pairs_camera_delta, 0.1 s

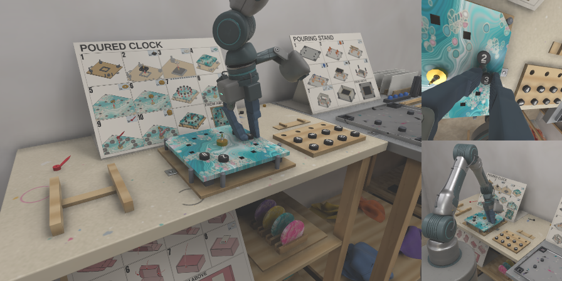R 105 -20 659, 22 86 46, 89 -37 26, 20. Base. Camera 280, -2 -92 -39

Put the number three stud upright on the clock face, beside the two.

position x=+0 y=+1 z=+0 grip=+10 | base forward=+0 left=+0 turn_left=+0.0
